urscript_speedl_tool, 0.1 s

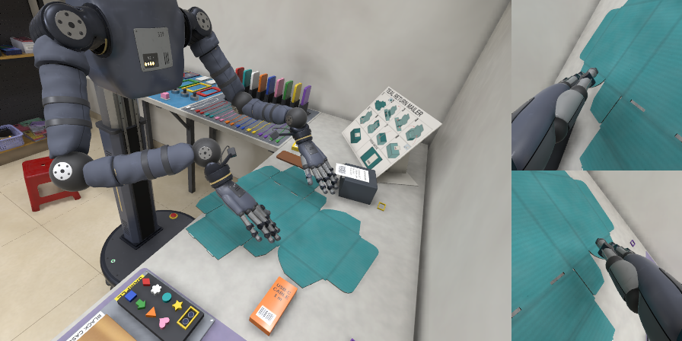R 21 528 500, 1 99 -17, 91 -8 -41, 30, tips 56 104 75, 27 144 97, 5 153 102, -17 145 97, -39 121 88. L 249 528 746, 17 99 0, -48 8 87, 30, tips 56 -104 75, 26 -144 97, 5 -153 102, -17 -145 97, -39 -121 88. Base. Camera 1414, 7 56 83, 99 -12 0

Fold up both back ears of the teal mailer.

speedl(in_tool([0.000, 0.000, 0.000, 0.00, 0.00, 0.00]), a=5) # right
rq_move(175) # right
set_thumb([0.000, 0.000, 0.000]) # right
set_index([0.000, 0.000, 0.000]) # right
set_middle([0.000, 0.000, 0.000]) # right
set_ring([0.000, 0.000, 0.000]) # right
set_little([0.000, 0.000, 0.000]) # right
speedl(in_tool([0.000, 0.000, 0.000, 0.00, 0.00, 0.00]), a=5) # left
rq_move(175) # left
set_thumb([0.000, 0.000, 0.000]) # left
set_index([0.000, 0.000, 0.000]) # left
set_middle([0.000, 0.000, 0.000]) # left
set_ring([0.000, 0.000, 0.000]) # left
set_little([0.000, 0.000, 0.000]) # left
set_base([0.000, 0.000, 0.00])
